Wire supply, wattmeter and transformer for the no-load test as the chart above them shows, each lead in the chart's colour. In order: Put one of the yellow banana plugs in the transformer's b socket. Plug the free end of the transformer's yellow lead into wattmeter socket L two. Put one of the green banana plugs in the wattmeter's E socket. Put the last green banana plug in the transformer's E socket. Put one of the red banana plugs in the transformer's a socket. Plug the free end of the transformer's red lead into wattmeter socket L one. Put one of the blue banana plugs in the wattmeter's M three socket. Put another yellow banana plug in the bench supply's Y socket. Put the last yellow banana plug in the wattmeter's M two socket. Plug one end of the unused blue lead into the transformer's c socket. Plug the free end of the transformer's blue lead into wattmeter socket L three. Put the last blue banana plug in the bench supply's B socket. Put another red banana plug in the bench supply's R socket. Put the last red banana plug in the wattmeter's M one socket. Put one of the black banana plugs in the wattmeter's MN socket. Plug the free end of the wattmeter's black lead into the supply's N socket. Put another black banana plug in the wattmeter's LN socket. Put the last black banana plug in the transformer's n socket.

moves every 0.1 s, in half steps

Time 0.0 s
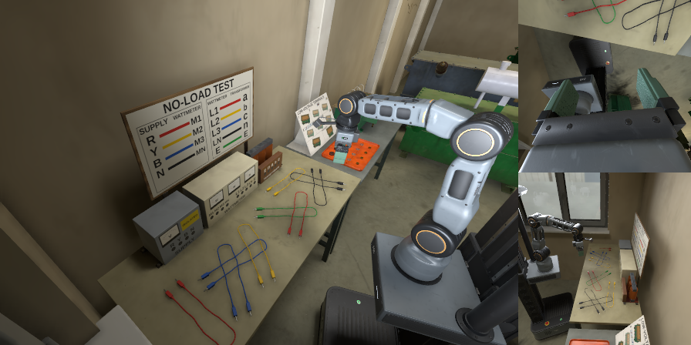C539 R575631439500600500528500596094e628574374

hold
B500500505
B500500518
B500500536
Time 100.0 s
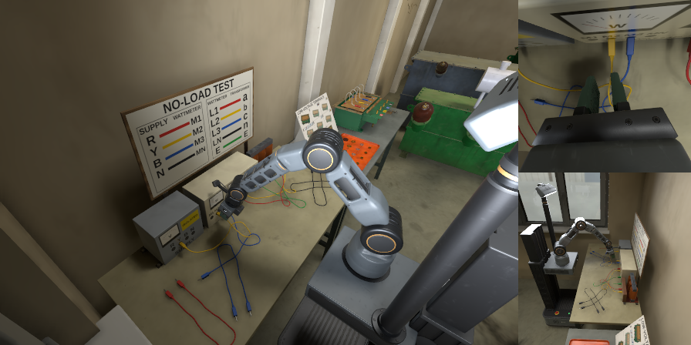C539 R468696421467593518547500589022e543594388

R520502423501436499500
R519502424499434499500
R521504426499434499500
R520504423500434500500
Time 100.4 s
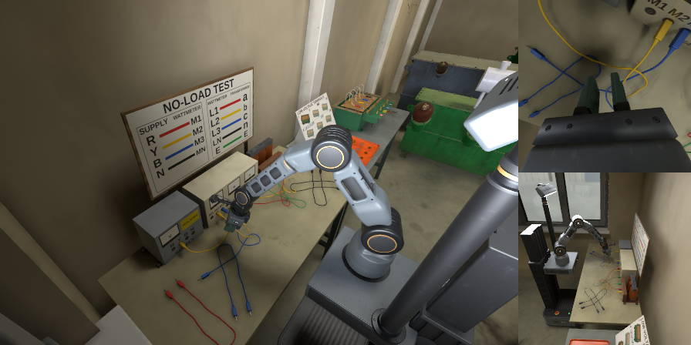C539 R473696405462593500500500600022e547590385

R520504423500434500500
R520502423499434499500
R522504424499434499500
R522504424499432499500
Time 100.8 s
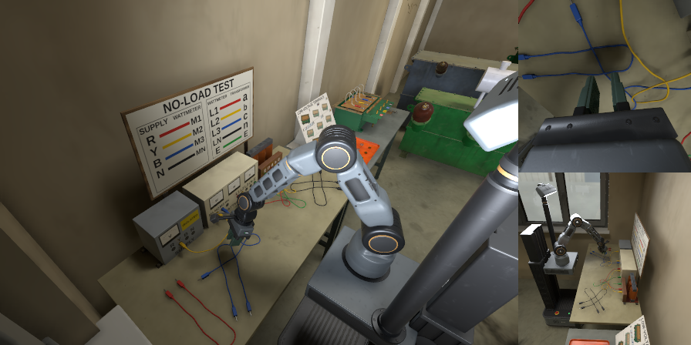C539 R477697388467593483454500589022e548588381

R523504423500432500500
R523504423500434500500
R523502426500434500500
R523502426499434499500
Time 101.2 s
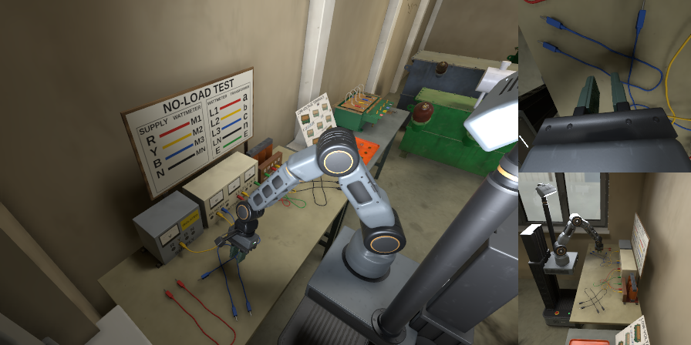C539 R482697372479593469417499556022e548588377

R523504426499434499500
R525504427500434500500
R525504427500434500500
R525508430500436500500
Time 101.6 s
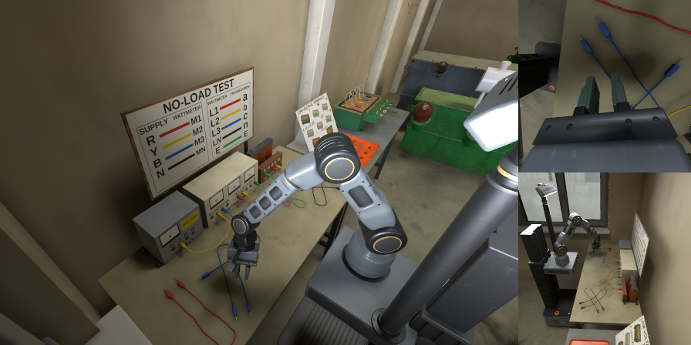C539 R488698356496593463400499510022e545589371

R522516436499442499500
R518522446499450499500
R513526466500468500500
R507524484500484500500
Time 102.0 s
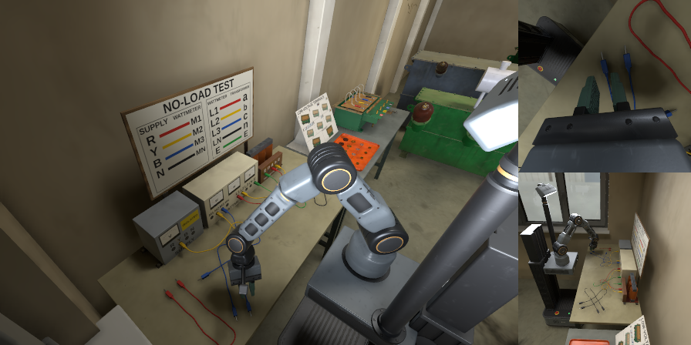C539 R491702344509593464403500474022e541592366

R503516494500494500500
R500508497500498500500
hold
hold
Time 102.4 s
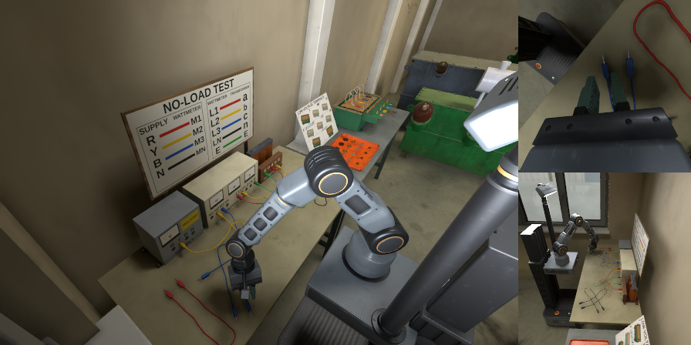C539 R492705343511593464404500471022e540594365

hold
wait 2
R500516500
R501534499
R501548499
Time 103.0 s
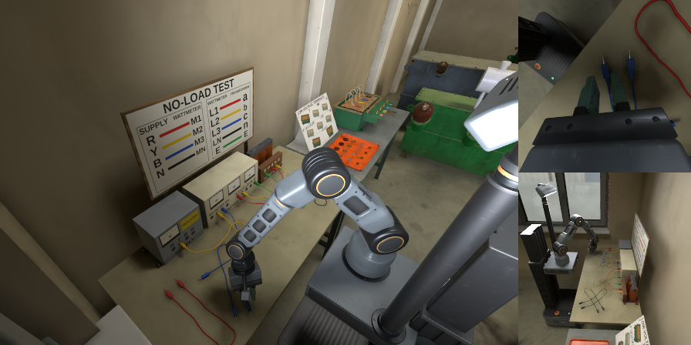C539 R492708343511593464404500471022e538595365

R503550500
R501540501
R500526500
R499512501
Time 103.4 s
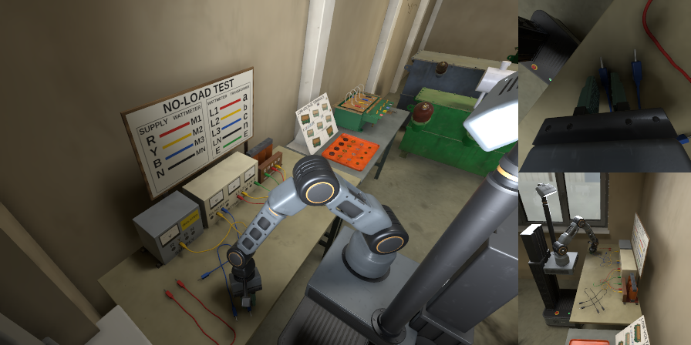C539 R492717343511593464404500471022e533600364

R500506500
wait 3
R500500500500500500478
hold
hold
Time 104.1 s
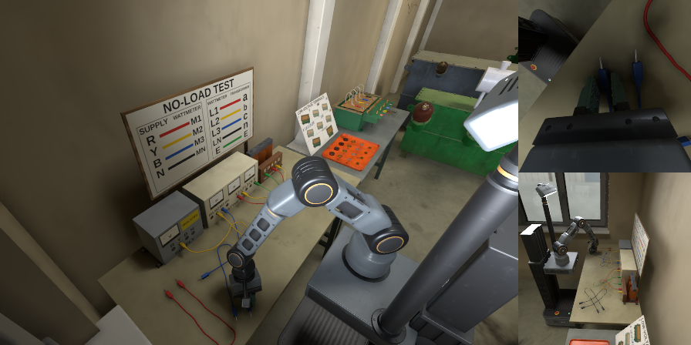C539 R492718343510593464404500471022e533601364

hold
hold
hold
hold
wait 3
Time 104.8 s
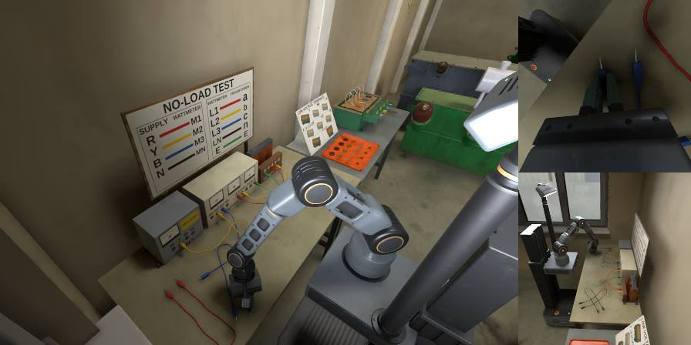C539 R492718343510593464404500471011e533601364

R501474501
R503444506500502500500
R512424522500508500500
R524422542500518500500
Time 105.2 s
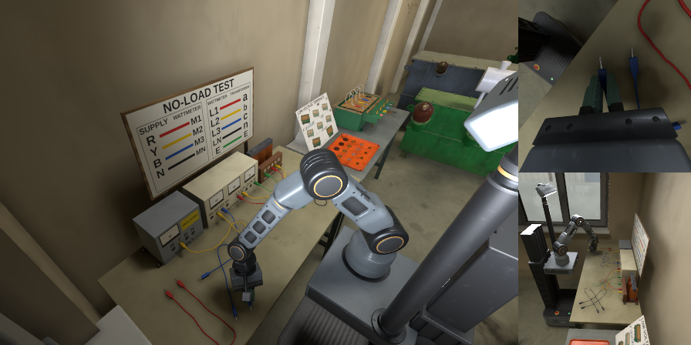C539 R493708345509593464403500474011e539594366

R539436570499532499500
R552458591499542499500
R558472602501546499500
R559478603501546499500
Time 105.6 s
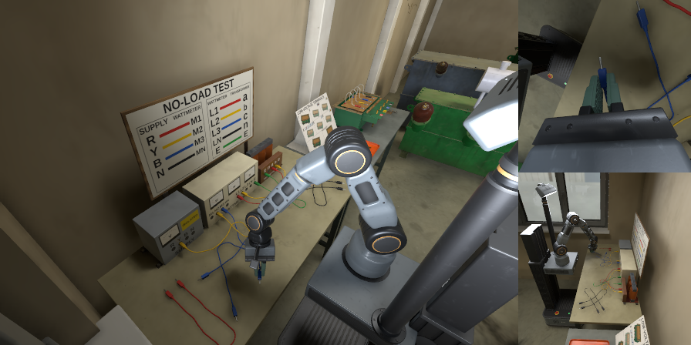C539 R503697363499593462400500502011e554584374

R561480604501546499500
R561480607501546499500
R560480606501548499500
R560480606501548499500
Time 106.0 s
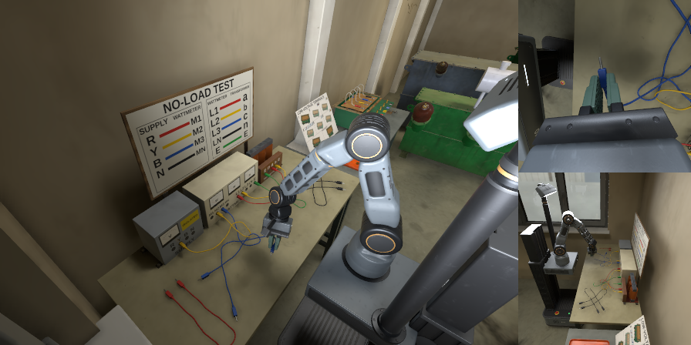C539 R514693383488592464405500532011e567578381

R561480607501548499500
R561480607501548499500
R561480607501548499500
R560480609501546499500
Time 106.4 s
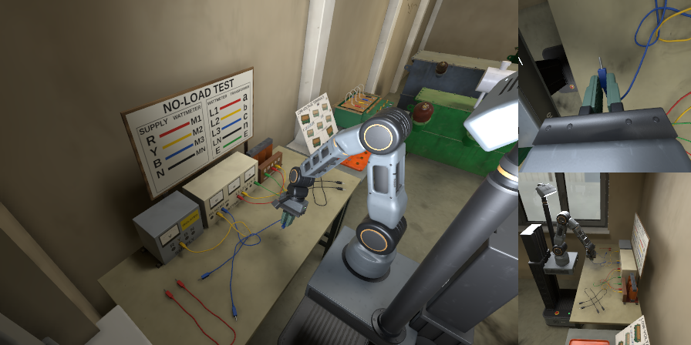C539 R529688408475592471425500566011e578576384

R560480609501546499500
R560480609501548499500
R561480610501548499500
R561480613501548499500
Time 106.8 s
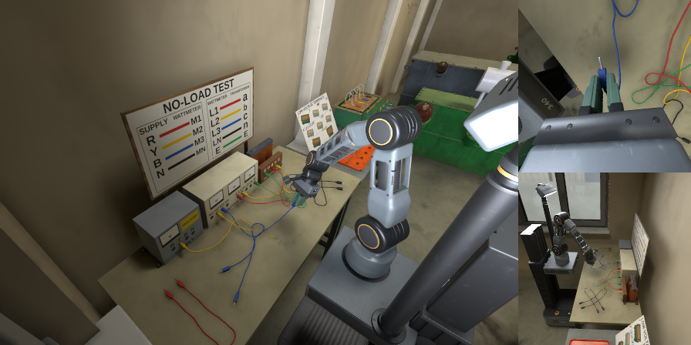C539 R542684431467593482452500588011e583576388

R563478611500548500500
R561478610500548500500
R563480611501548499500
R563482611501548499500
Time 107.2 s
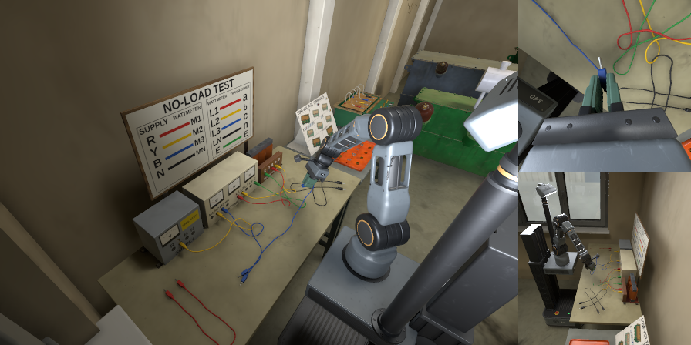C539 R555679454463593494485501599011e587578394

R563480611501548499500
R563478611501548499500
R564480613503550500500
R563482611503550500500
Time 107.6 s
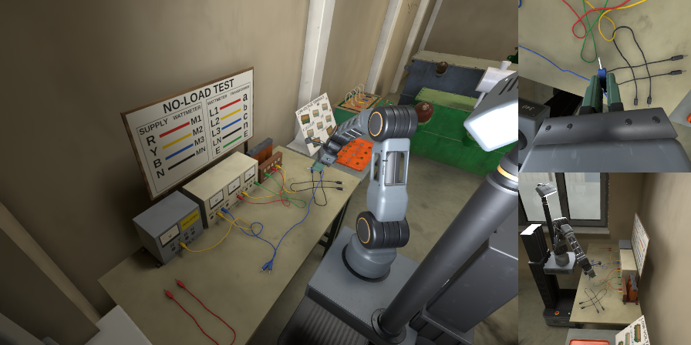C539 R567675474463593505516501599011e591581403

R558484610500548500500
R550488608500544500500
R528502598501540499500
R502518585503534500500
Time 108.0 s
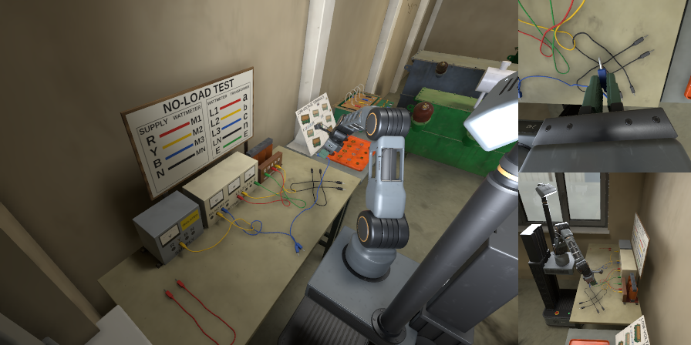C539 R579672499468593518550501586011e593588414

R465538569503524500500
R435556554501516499500
R412570538501508499500
R399576525501504501500
